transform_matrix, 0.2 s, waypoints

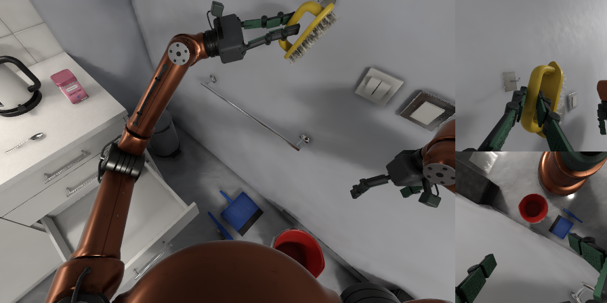R 372 -450 518, 0 1 -100, -1 100 1, 138. L 691 -162 843, 9 -98 18, -92 -16 -37, 21. Camera 143 -1 1119, 54 -1 -84, -2 -100 0
right matrix: -1.000 -0.006 -0.002 0.372 -0.006 1.000 0.005 -0.450 0.002 0.005 -1.000 0.518; gripper: 0.138
left matrix: -0.388 -0.917 0.093 0.691 0.133 -0.155 -0.979 -0.162 0.912 -0.367 0.182 0.843; gripper: 0.021

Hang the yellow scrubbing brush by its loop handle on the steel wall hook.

right matrix: -1.000 -0.006 -0.001 0.372 -0.006 1.000 0.007 -0.450 0.001 0.007 -1.000 0.518
left matrix: -0.387 -0.917 0.094 0.731 0.134 -0.157 -0.978 -0.173 0.912 -0.366 0.184 0.843; gripper: 0.000
